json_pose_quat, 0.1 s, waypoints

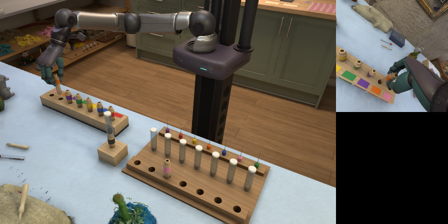R 612 -298 130, 1 -1 -100, 99 16 1, 14, tips 15 31 124, 24 61 126, 6 59 125, -10 43 56, -22 42 51. Base. Camera 1062 639 666, -63 -52 -58, -64 77 1
{"arm": {"position": [0.612, -0.298, 0.130], "rotation": [0.006, 0.646, 0.763, 0.000], "gripper": 0.014, "thumb": [0.015, 0.031, 0.124], "index": [0.024, 0.061, 0.126], "middle": [0.006, 0.059, 0.125], "ring": [-0.010, 0.043, 0.056], "little": [-0.022, 0.042, 0.051]}, "base": [0.000, 0.000, 0.000]}

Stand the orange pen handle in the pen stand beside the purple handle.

{"arm": {"position": [0.612, -0.299, 0.120], "rotation": [0.000, 0.648, 0.762, -0.003], "gripper": 0.000, "thumb": [0.017, 0.047, 0.119], "index": [0.022, 0.052, 0.122], "middle": [0.006, 0.052, 0.122], "little": [-0.021, 0.041, 0.051]}}
